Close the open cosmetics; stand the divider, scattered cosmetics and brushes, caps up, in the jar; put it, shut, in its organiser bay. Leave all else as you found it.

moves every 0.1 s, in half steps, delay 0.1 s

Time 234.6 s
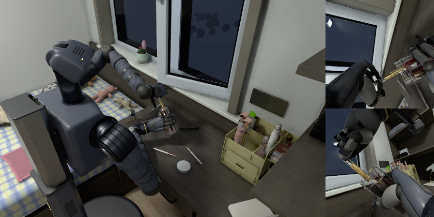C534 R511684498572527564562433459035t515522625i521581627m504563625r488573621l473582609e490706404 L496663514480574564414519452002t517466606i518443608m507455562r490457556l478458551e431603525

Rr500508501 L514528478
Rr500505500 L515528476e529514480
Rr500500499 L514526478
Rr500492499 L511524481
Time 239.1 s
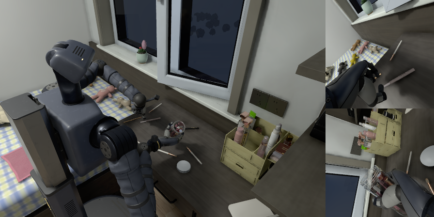C534 R520678472532475591589539479035t515522625i521581627m504563625r488575621l472582609e488702360 L470705529510599503534500406012t518472606i517434608m507456574r490460566l479461560e411629542

Rr500496499
Rr500492499
hold
Rt499531493r500504501
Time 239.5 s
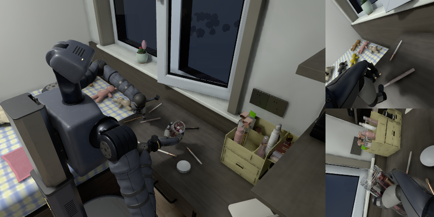C534 R520678473533475591589539479035t515522625i521581627m504563625r488575621l472583609e488702360 L470705529510599503534500406012t518472606i517434608m507456574r490460566l479461560e411629542

Rm500489496r500508501l501492501 L500502500
Rm500490496r500505500l501493501 L502522501
Rr500498499 L503542499500502500500
Rr500492499 L503550499e514522493
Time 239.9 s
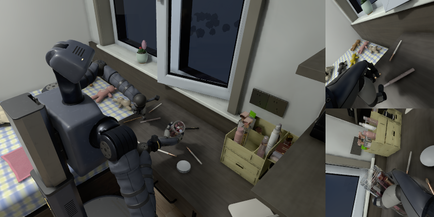C534 R520678472533475591589539479036t515521625i521581627m504563625r488579622l472583609e488702360 L471707529510599503534500406012t518472606i517434608m507456574r490460566l479461560e411630541

L503546499
Rr500503501 L501536498
Rt499532492i500490500r500507501l501492501 L500526500
Rr500505500l501493501 L499514502
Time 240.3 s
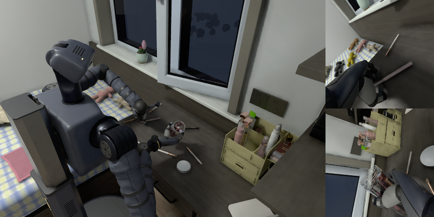C534 R520678473533475591589539479036t515521625i521581627m504563625r488574621l472583609e488702360 L471717529510599503533500406012t518472606i517434608m507456574r490460566l479461560e413635540

Rr500499500 L500504500
Rr500492499 Lt500496500i500504500
Lt500495500
Rt499531493r500503500 Li501504500
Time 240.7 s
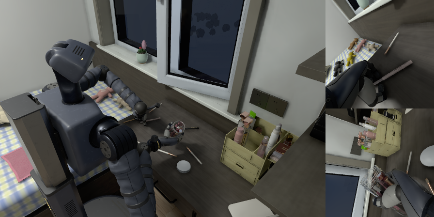C534 R520678472533475591589539479035t515522625i520581627m504563625r488574621l472583609e488702360 L471718529510599503533500406009t518470606i518436607m507456574r490460566l479461560e413636540

Rm501489496r500508501l501492501 Li501504501
Rm501490497r500505501l501493501 Li501504501
Rr500497500 Lt500498501i500504501
Rm500490496r500492499 Lt500497500i500505500
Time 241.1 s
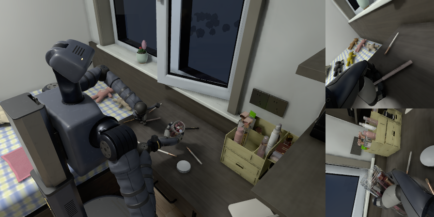C534 R520678472533475591589539479036t515521625i520581627m504564626r488579622l472583609e488702360 L471718529510599503533500406003t518467606i519441608m507456574r490460566l479461560e413636540

Rr500497499 Lt500497500i500505500
Rr500504500 Lt500497500i500505500
Lt500501500i500500501
Lt500499499i500502499r500500499l500500499
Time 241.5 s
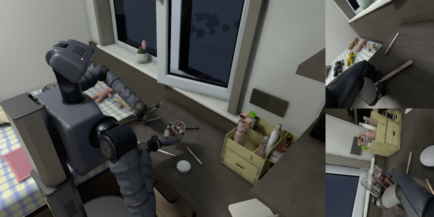C534 R520678472533475591589539479036t515521625i520581627m504563625r488575621l472583609e488702360 L471718529510599503533500406000t518464606i519446608m507456574r490460566l479461560e413636540

Rr500496499 Lt501496497i501504497m500500497r500500497l500500498
Rr500493499 Lt501494497i501505497l501500497
Rr500496500 Lt500497498i500503498m500500497r500500497
Rr500504501 Lt500496499i501504499m500500497r500500497l501500497
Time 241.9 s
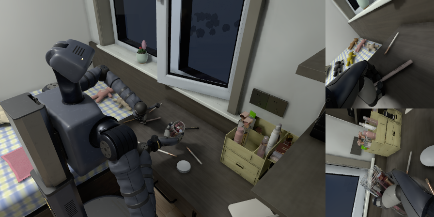C534 R520678473533475591589539479036t515521625i520581627m504563625r488574621l472583609e488702360 L471718529510599503533500406000t518464605i519447607m507456572r490460564l479461558e413636540

Rm500489496r500507501l500492501 Lm500500497r500500497
Rm500490496r500504500l500493501 Lm500500497r500500497l500500498
Rr500497499 Lm500500497r500499497l500499498
R501500503r500492499 L500500500
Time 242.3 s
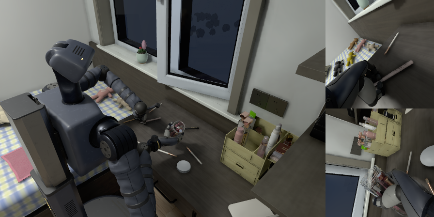C534 R520678472533475591589539479036t515521625i520581627m504563625r488579622l472583609e488702360 L471718529510599503533500406000t518464606i520447607m507456568r490460561l479461555e413636540

R497500516491498500500 L500490500i500504498m500499498l500499499
R493500534479494497500r500504501 L500478500
R489500554468490492500t499532492m501489496r500508501l501492501 L499464502t501495498i501505497r499499499l500499499
R485502566458488490500m501490496r500505500l501493501e535510573 L499450502501502503500
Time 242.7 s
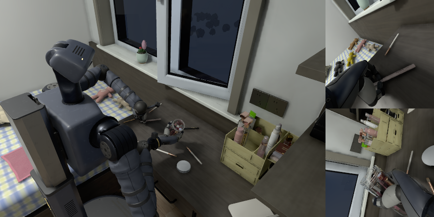C534 R519679476531482594590537478036t515521625i520581627m504563625r487574621l472583609e489703364 L471716529510599503533500406000t518463606i519447608m507455565r491459559l479460553e413635540

R483502571453488483500r500498499 L500424509502508510500t501493497i501507496m500500499r499499498l500499499
R484500574449486477500r500492499 L501400518502516521500
R484500574450486471500 L502386525504526535500m500500498r500499498l500499499e509412491
R483502571455486464500t499531493r500503501 L502382529508534545500e516384479
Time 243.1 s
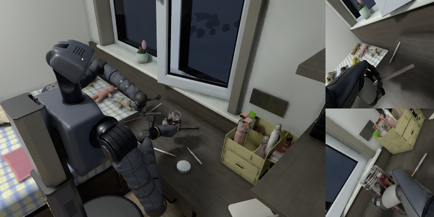C534 R516680492521512597596517477035t515522625i520581627m504563625r487575621l472583609e497704381 L471700531503600504526503404000t518463606i519447608m507455565r490458557l478459552e411625541

R483504571462488458500m500489496r500507501 L505380533512540547500e516388470
R483504571465488456500m500490496r500505500 L506380536513544548500e504408471
R479506574470488451500r500499500 L507382538514548546500e495422473
R480506577477488448500r500492499 L508386536516554542500e485428476
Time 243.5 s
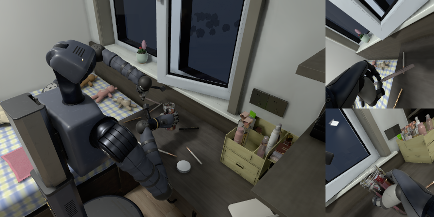C534 R512682508520535591597482486036t515521625i520581627m504563625r487579622l472583609e502702398 L471673539471594516494515401000t518463606i519447608m507455563r490457556l478458551e414602536

R481508575486488450500 L515398531516556538500e479436479
R481508571492490455500t499532492r500503500 L522416523514554533500e480450482
R482508558496492465500m501489496r500508501 L531456510508540521500
R487506543499494478500m501490496r500505501 L532494497504524511500
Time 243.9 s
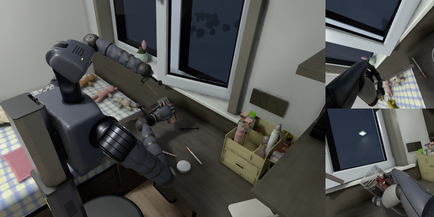C534 R508684525527538589584445498036t515521625i520581627m504563625r487574621l472583609e505697410 L474650546457581541451517415000t518463606i519447608m507455563r490457556l478458551e410588531

R495504522500496489500r500497500 L522508495503512503500
R499500506r501492499
Rr500497499
Rr500504500
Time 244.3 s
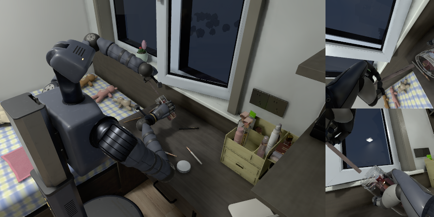C534 R507685531529535589577436500035t515522625i520581627m504563625r488575621l472583609e505696415 L478650546458577548441516421000t518463606i519447608m507455563r490457556l478458551e412588530

hold
hold
Rt499531493r500496499l501493500
Rr500493499
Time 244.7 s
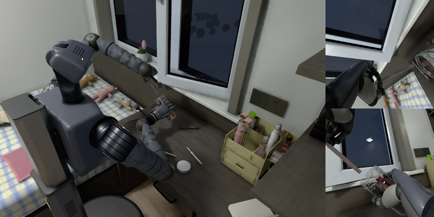C534 R507685531528535589577437500035t515522625i520581627m504563625r488578621l472583609e505696415 L478650546459578548441517421000t518463606i519447608m507455563r490457556l478458551e412588530

Rr500496500
Rr500504501
Rt499532492r500507501 L501500498
Rr500504500l501494501 L501504494500498496500
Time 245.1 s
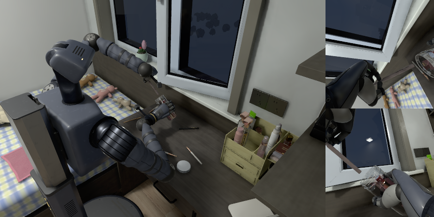C534 R507685531528535589577437500036t515522625i520581627m504563625r488575621l472582609e505696414 L478650546459578548441517421000t518463606i519447608m507455563r490457556l478458551e412588530

Rr500497499 L502508490501496494500
Rr500492499 L506510492
Rr500494499l501492501 L510512493
Rr500504501 L511514494
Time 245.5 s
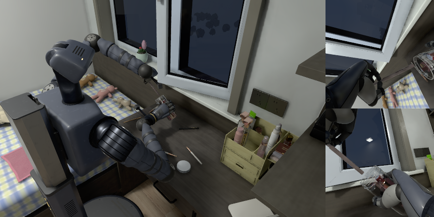C534 R506685531528535589577437500035t515522625i520581627m504563625r488575621l473583609e505696414 L479651545460579547443518420000t518463606i519447608m507455563r490457556l478458551e413589530

Rm500489496r500508501l501491501 L511514494
Rm500490497r500505501l501492501 L511512496
Rr500496499 L511512496
Rm501490496r500492499 L514516493
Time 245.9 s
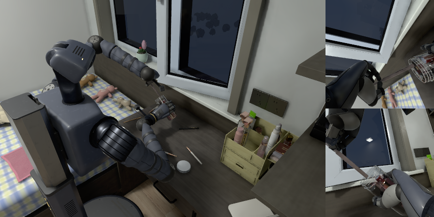C534 R507685531528535589577437500035t515522625i520581627m504563625r488580622l472582609e505696414 L481654544460579547443518420000t518463606i519447608m507455563r490457556l478458551e416591529

Rr500495499 L516520490
Rr500504501 L516520490
Rm500489496r500507501 L515520491
Rm500490496r500504501 L514516493
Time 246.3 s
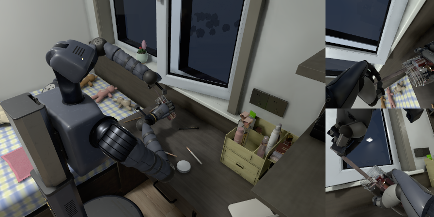C534 R507685531528535589577437500035t515522625i520581627m505563625r488574621l473582609e505696414 L485658542460579547443518420000t518463606i519447608m507455563r490457556l478458551e421594529

Rr500497499 L511514494e515502491
Rr500492499 L512516492
Rr500497499 L513516491
Rt500531493r500504501 L514520489
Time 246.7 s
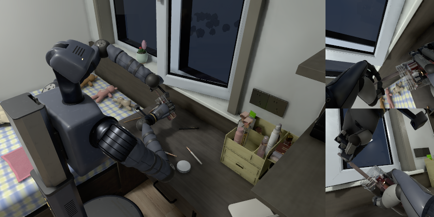C534 R507685531528535589577437500035t515522625i520581627m504563625r488573621l472582609e505696415 L488662540460579547443518420000t518463606i519447608m507455563r490457556l478458551e425596527

L517520488
L519522487
Rr500498499l500493501 L519524487
Rr500496499 L517522488
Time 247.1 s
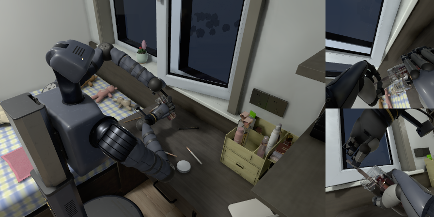C534 R507685531528535589577437500036t515522625i520581627m504563625r487578622l472582609e505696415 L491667538460579547443518420000t518463606i519447608m507455563r490457556l478458551e429599525

L513518491t501494498i502507495
Rr500502500 L509510495
hold
hold
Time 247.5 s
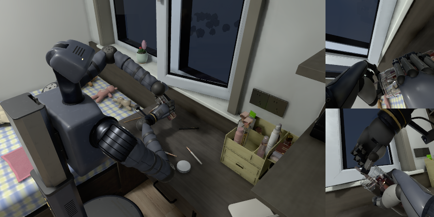C534 R507685531528535589577437500036t515522625i520581627m504563625r488575621l472582609e505696415 L495671536460579547443518420000t518463606i522447608m507455563r490457556l478458551e433602524

Rt499532492r500498500
Rr500495500
Rr500497500l501493501
Rr500503500
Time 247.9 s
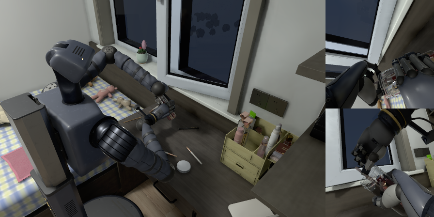C534 R507685531528535589577437500035t515522625i520581627m504563625r488574621l472582609e505696414 L495671536460579547443519420000t518463606i522448607m507455563r490457556l478458551e433602524

hold
hold
Rr500497500 Lt501497499i499504498
Rr500494499 Lt500500499i500501500
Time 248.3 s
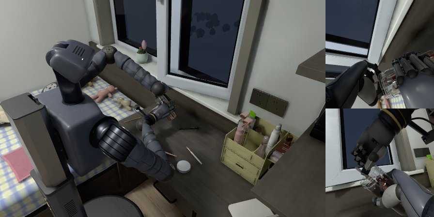C534 R507685531528535589577437500035t515522625i520581627m504563625r487578621l472582609e505696414 L495671536460579547443519420000t518463606i522448607m507455563r490457556l478458551e433602524

Rr500497500 Lt500502500i500498500
Rr500504501 Lt500503500i501497500
Lt500504500i501496499
Lt500507501i500491500m500501503r500501502l500501501
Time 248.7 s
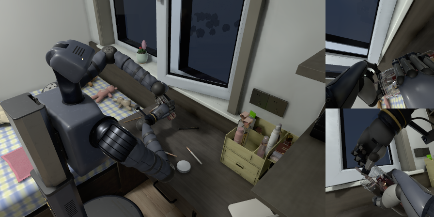C534 R507685531528535589577437500035t515522625i520581627m504563625r487575621l472582609e505696414 L495671536460579547443518420000t518465606i522446608m507455563r490457556l478458551e433602524

Rr500499500 Lt500503500i499492500m500501506r500503503l501502505
Rr500496499 Li497494501r500502506l500501503
Li497498500m499500506r500501504l501502503
Rr500502500 Lm499500505l501502503
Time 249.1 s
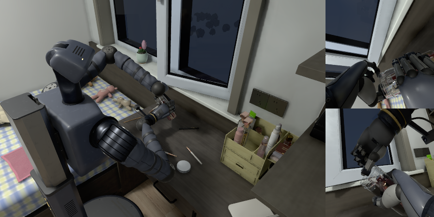C534 R507685531528535589577437500035t515522625i520581627m504563625r487576622l472582609e505696414 L495671536460579547443518420008t518470607i521437608m507456568r490460560l478460555e433602524

R498498499498500499500 L492492503t500501500i498499500m500500504r500500502
L478478510i498499500r500500502l500500502
Rr500498500 L460476515491510505500m500500501r500500502l500500502
Rr500495499 L444486516476528513500r500500502e417470543
